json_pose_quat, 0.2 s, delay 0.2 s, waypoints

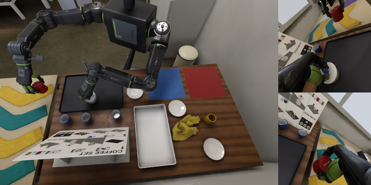R 605 -322 146, 1 1 -100, 97 26 1, 50, tips 16 12 124, 24 76 125, 6 78 125, -10 43 56, -22 42 51. L 513 -64 77, -1 0 -100, -90 43 1, 9, tips 15 -32 124, 24 -57 125, 6 -55 125, -10 -43 56, -22 -41 51. Base. Camera 690 359 802, -41 -18 -90, -42 91 1
{"right": {"position": [0.605, -0.322, 0.146], "rotation": [0.001, 0.609, 0.793, 0.005], "gripper": 0.050, "thumb": [0.016, 0.012, 0.124], "index": [0.024, 0.076, 0.125], "middle": [0.006, 0.078, 0.125], "ring": [-0.010, 0.043, 0.056], "little": [-0.022, 0.042, 0.051]}, "left": {"position": [0.513, -0.064, 0.077], "rotation": [0.002, 0.535, -0.845, -0.004], "gripper": 0.009, "thumb": [0.015, -0.032, 0.124], "index": [0.024, -0.057, 0.125], "middle": [0.006, -0.055, 0.125], "ring": [-0.010, -0.043, 0.056], "little": [-0.022, -0.041, 0.051]}, "base": [0.000, 0.000, 0.000]}

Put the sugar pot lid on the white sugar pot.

{"right": {"position": [0.605, -0.321, 0.146], "rotation": [0.004, 0.610, 0.793, 0.004], "gripper": 0.035, "thumb": [0.017, 0.034, 0.121], "index": [0.023, 0.066, 0.124], "middle": [0.006, 0.067, 0.123], "ring": [-0.010, 0.043, 0.055], "little": [-0.021, 0.041, 0.052]}, "left": {"position": [0.513, -0.064, 0.076], "gripper": 0.000, "thumb": [0.016, -0.048, 0.119], "index": [0.022, -0.047, 0.121], "middle": [0.006, -0.049, 0.122], "ring": [-0.010, -0.043, 0.055], "little": [-0.021, -0.040, 0.052]}}
